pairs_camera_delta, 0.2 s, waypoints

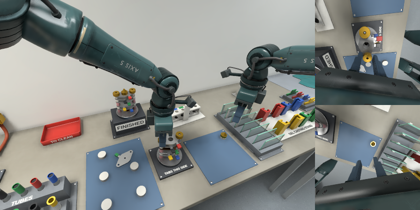R 284 38 526, -1 80 60, 57 -49 66, 35. L 15 111 490, 0 80 60, 4 60 -80, 31. Base. Head 0 37. Camera 504, 0 -80 -60

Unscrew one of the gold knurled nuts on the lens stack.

R: position x=+0 y=+0 z=+0 | L: rotation rx=+0.0 ry=+0.1 rz=+0.1 grip=+9 | base forward=+0 left=+0 turn_left=+0.0
